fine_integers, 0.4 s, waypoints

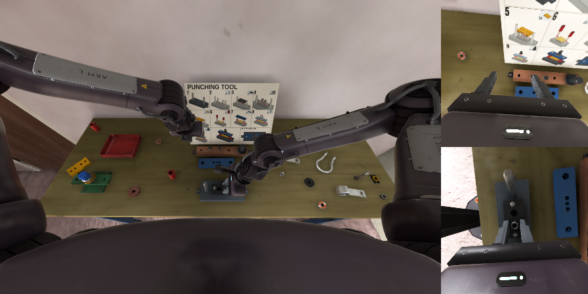R 312 -22 56, 0 36 -93, 100 0 0, 23. L 508 120 154, 42 0 -91, -1 -100 -1, 77. Base. Head 0 57. Camera 126 0 652, 54 0 -84, 0 -100 0
31185,-2210,5576,-20197,-20148,-3806,2305,50796,11973,15358,-30639,155,-6749,7716,0,0,0,-1,9947

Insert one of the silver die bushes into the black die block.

31191,-2137,6591,-21384,-21346,-1703,2305,50803,11981,15348,-30637,155,-6742,7716,-5,10,2,20,9923
